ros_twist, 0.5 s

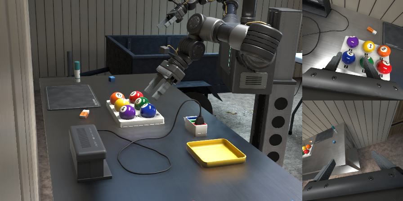R 413 -352 232, 71 34 -61, 30 -94 -17, 110. L 488 483 96, 63 22 -74, 34 -94 0, 65. Base. Camera 530 1714 470, -3 -95 -31, -100 2 3

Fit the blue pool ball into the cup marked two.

right_twist: {linear: {x: 0.000, y: 0.000, z: 0.000}, angular: {x: 0.00, y: 0.00, z: 0.00}}
right_gripper: {position: 0.110}
left_twist: {linear: {x: 0.023, y: -0.100, z: 0.139}, angular: {x: 0.00, y: 0.00, z: 0.00}}
left_gripper: {position: 0.065}
cmd_vel: {linear: {x: 0.000, y: 0.000}, angular: {z: 0.000}}
